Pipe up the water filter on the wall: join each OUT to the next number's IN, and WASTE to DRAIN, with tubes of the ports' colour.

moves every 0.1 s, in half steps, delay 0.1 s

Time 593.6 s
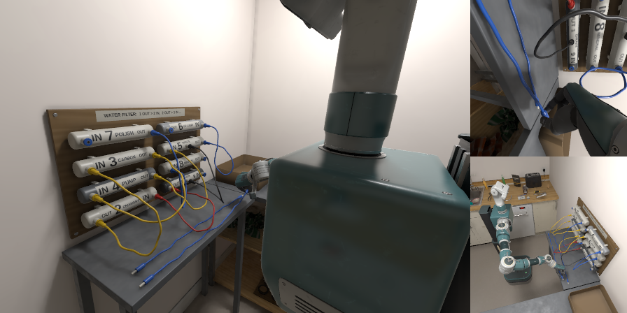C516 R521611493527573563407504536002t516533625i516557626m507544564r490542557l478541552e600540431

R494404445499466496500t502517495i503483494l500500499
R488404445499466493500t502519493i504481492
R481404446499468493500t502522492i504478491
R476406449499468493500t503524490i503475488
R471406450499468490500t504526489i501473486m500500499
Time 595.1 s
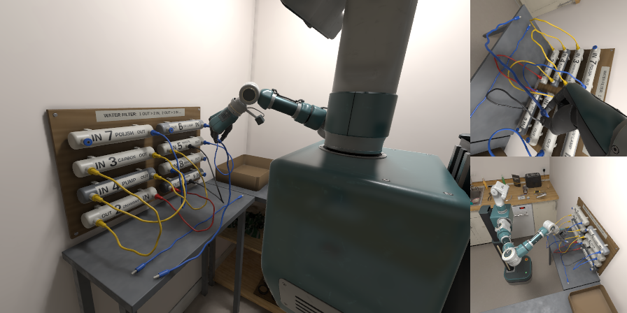C516 R485544463484574565420530447002t516534625i516557626m507545562r489543556l477542551e588524435

R399474511503466486500t502516495i503483494
R398480515506466486500t501519494i504481492e381468501
R403488518506468486500t501521492i504478490e381472492
R413490520507472487500t501523491i503475488e384482486
R429496518506476489500t502526489i501473486e401490481
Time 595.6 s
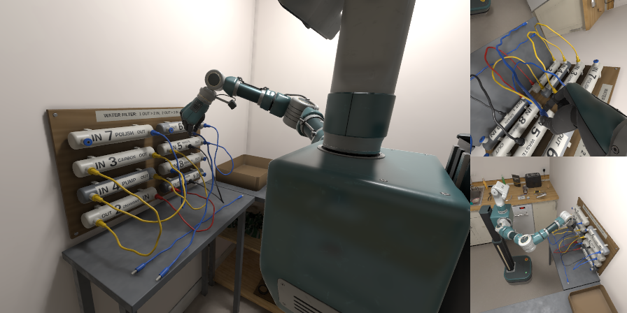C516 R458539467475575561445541427002t517534625i519557626m507545562r489543556l478542551e557514436

R443498516504480493500t502519493i501480491r500500499
R459498515504486496500t503516494i502483493
R473498512504490499500t503513496i499486494
R486498505i496485494
Rt504513496i499485494
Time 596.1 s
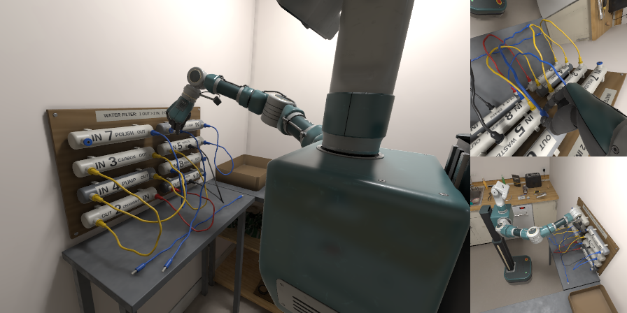C516 R445539472471575560458546422002t516534625i518557626m507545562r490543556l478542551e537513432

R500498497501500499500i501486495
R501498496
hold
R501498496
hold
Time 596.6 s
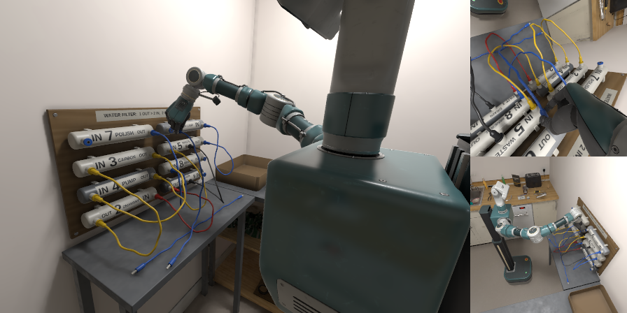C516 R445539472471575560459547422002t518534625i517557626m507545562r490543556l478542551e536513432

Rt500513496i501486495
hold
R500498497499498499500
R497498497499494499500
R493498498497492497500
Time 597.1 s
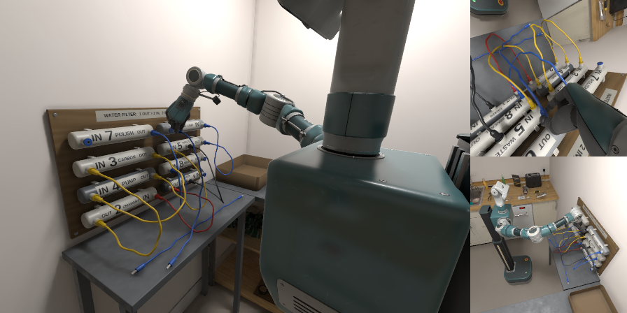C516 R445539473471575559460546421002t518534625i516557626m507545562r490543556l478542551e536512432

R492498500499494496500
R493498498500496497500
Rt499513496
hold
hold
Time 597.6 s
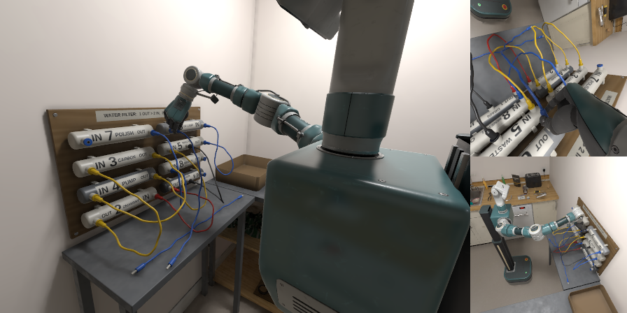C516 R443539473470576557464546419002t518534625i516557626m507545562r490543556l478542551e531512430

hold
R500498497499498499500
R500498497499496499500
R499500496
R497500497
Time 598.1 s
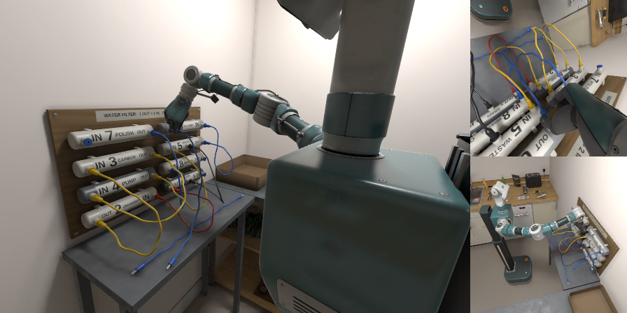C516 R443539473469577556466546418002t517534625i516557626m507545562r490543556l478542551e530512429

R494498500
R494498500
R496498499
Rt499514496i503484494
Rt499517494i503481492
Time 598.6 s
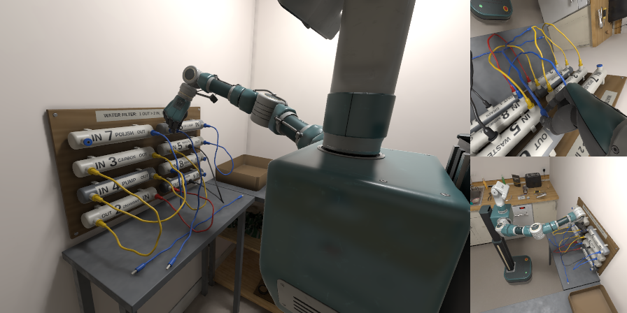C516 R442539474469577556466546418002t517534625i516557626m507545562r490543556l478542551e528512428

Rt500519493i504479491
Rt500525490i505473487
Rt502532485i507467482
R499500499t502534483i507465480
R496500499t502534484
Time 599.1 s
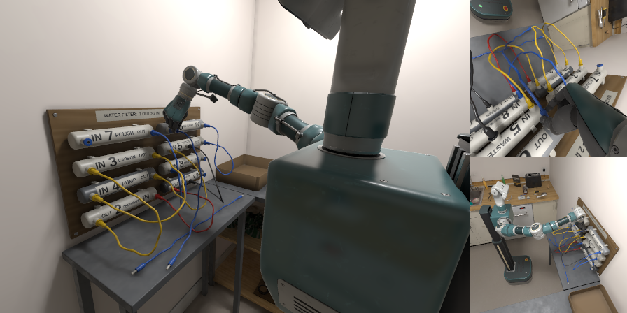C516 R442539474469577556466546418001t517535624i516556626m507545562r490543556l478542551e528512428

R496500499t502533484i507465480
R494500500
R493500498
R490502498
R490502498
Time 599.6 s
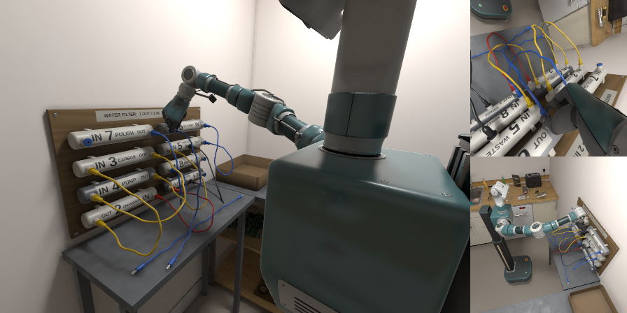C516 R441539474469577556466546418000t517535624i516556626m507545562r490543556l478542551e525512427

R489502500
R487502501
R487504501
R489504503
R487504504
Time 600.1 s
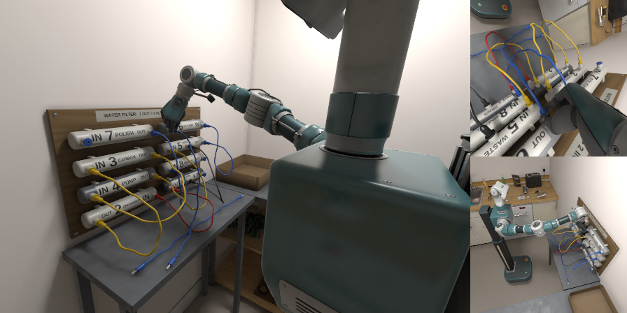C516 R439539475469577556466546418000t518535624i516556626m507545562r490543556l478542551e522512425

R486504503t499533484
R486504503
Rt501534483
hold
hold
R493504501t499518493i503481492
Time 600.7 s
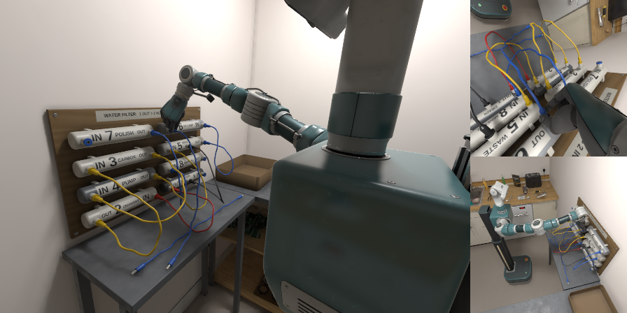C516 R439539475470577556466546418000t520536624i517556626m507545562r490543556l478542551e518512423

R497504500t499500500i500499500
R500504500t499499500i500501500
R504502499500500500500t498499500i499502500
R512494489t499499500i500502500
R520484478499504499500t499499500i499502500
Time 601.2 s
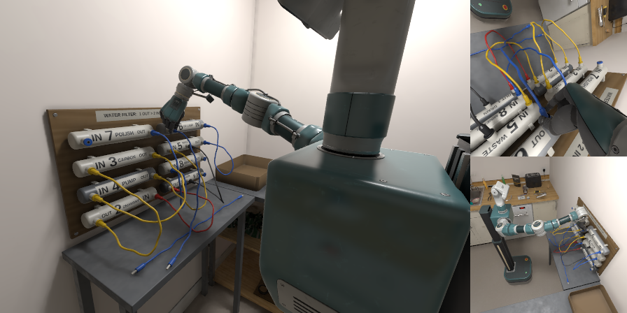C516 R439539475470577556466546418006t519531625i516559626m507545562r490543556l478542551e522512425

R532480469496510496500t498495499i499507499m500499504r500499504l501498502
R540484461492514494500t497496499l500499503e545488518
R550492454487518493500t496497500m500499508r500498507l501498506
R558500450485522490500m500500505l500499504
R565508446480526488500m500500504r500501503
